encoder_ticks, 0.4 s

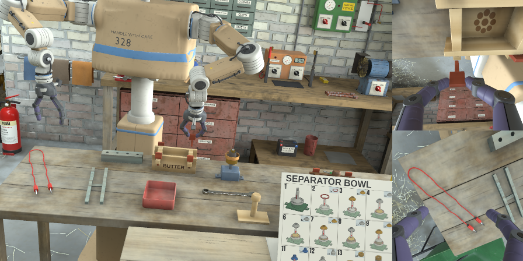R joints 100 38 -120 107 -60 4 83, 370 -261 201, 0 10 -100, 29 95 9, 93, tips 0 -55 146, 0 55 146. L joints 78 43 -114 119 -69 2 -99, 168 267 133, -43 -7 -90, 13 -99 1, 20, tips 0 18 146, 0 -19 146. Torso joints 664. Base. Camera 1764 449 812, -92 -10 -38, -14 99 9
3191,2486,685,3261,1362,2089,2994,93,0,-55,146,0,55,146,2938,2535,753,3401,1264,2076,922,20,0,18,146,0,-19,146,664,0,0,2048

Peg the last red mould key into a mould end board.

3191,2486,685,3261,1362,2089,2994,93,0,-56,146,0,55,146,2925,2523,747,3377,1266,2072,896,6,0,6,141,0,0,139,664,0,0,2048
